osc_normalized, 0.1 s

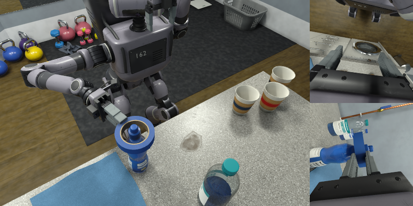R 580 -346 1107, 97 25 0, 0 1 100, 24. L 279 -15 1188, 0 0 -100, 0 100 0, 94. Camera 950 -457 1618, -56 34 -75, 53 85 -1

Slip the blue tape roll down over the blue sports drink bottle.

[-0.001, 0.001, -0.116, 0.000, 0.000, 0.000, 0.99, 0.000, 0.000, 0.000, 0.000, 0.000, 0.000, -1.00]
